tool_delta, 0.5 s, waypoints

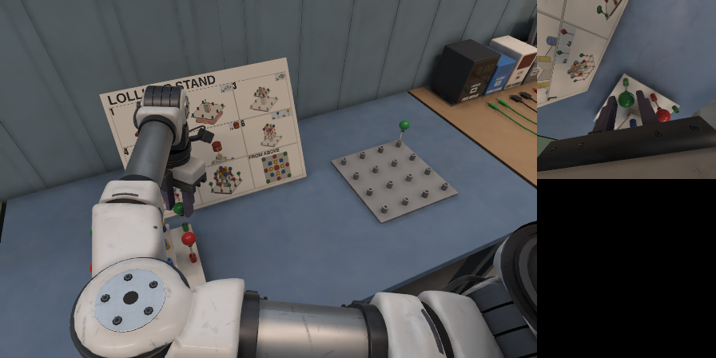R -191 532 439, -8 99 -14, 91 1 -41, 34. Base. Camera 636, -1 72 70, 100 2 0

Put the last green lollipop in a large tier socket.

R505506476499501500501 B500500500
